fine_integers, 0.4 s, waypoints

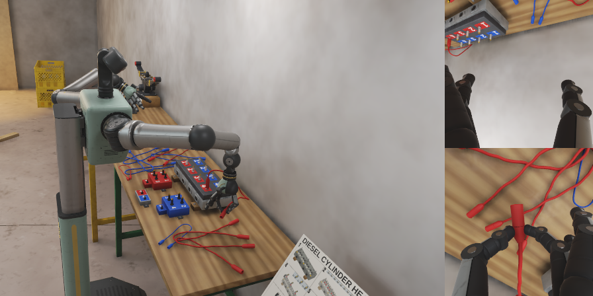R 494 -368 145, -9 -11 -99, -65 76 -3, 10, tips 0 -14 143, 23 80 145, 0 13 146, -23 79 145. L 360 522 375, 73 -43 -54, 51 86 0, 126, tips 0 76 145, 23 -100 131, 0 -74 147, -23 -103 129. Base. Camera -190 -1624 1026, 42 82 -38, 90 -42 9
49402,-36775,14534,10445,-28320,1180,963,0,-1413,14292,2303,7986,14453,0,1319,14598,-2303,7913,14474,35993,52241,37453,5644,20817,-3094,12610,0,7556,14499,2303,-10005,13149,0,-7407,14654,-2303,-10287,12895,0,0,0

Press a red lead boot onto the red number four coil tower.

48673,-32290,24457,10859,-30548,730,0,0,2358,11713,2303,8017,14437,0,-4077,9499,-2303,7912,14479,36048,52245,37454,5640,20824,-3094,12610,0,7575,14485,2303,-10244,12903,0,-7409,14653,-2303,-10297,12921,1,1,-2
